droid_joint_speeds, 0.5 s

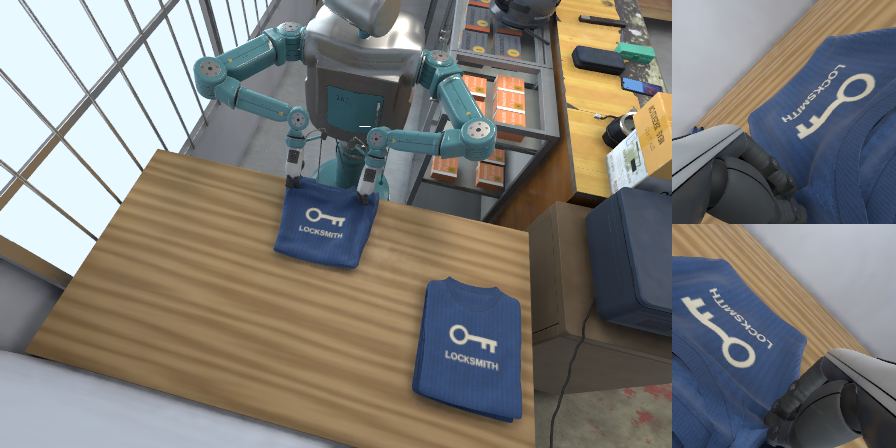R joints 106 39 -111 133 42 -81 103, 454 -124 62, 1 0 -100, 100 1 1, 0, tips 12 39 125, 22 48 125, 2 51 124. L joints 105 34 -113 132 41 -82 108, 447 107 46, 0 1 -100, -100 -1 0, 1, tips 15 -34 126, 21 -50 126, 3 -50 127. Torso joints 228. Base. Camera 1117 143 1045, -48 -9 -87, -25 97 4

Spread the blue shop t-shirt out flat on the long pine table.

[0.08, 0.02, 0.07, 0.01, 0.07, -0.04, -0.05, 1.00, 0.000, 0.000, 0.000, 0.000, 0.000, 0.000, 0.000, 0.000, 0.000, 0.12, 0.04, 0.12, 0.01, 0.13, -0.03, -0.10, 1.00, 0.000, 0.000, 0.000, 0.000, 0.000, 0.000, 0.000, 0.000, 0.000, 0.000, 0.000, 0.000, 0.000]
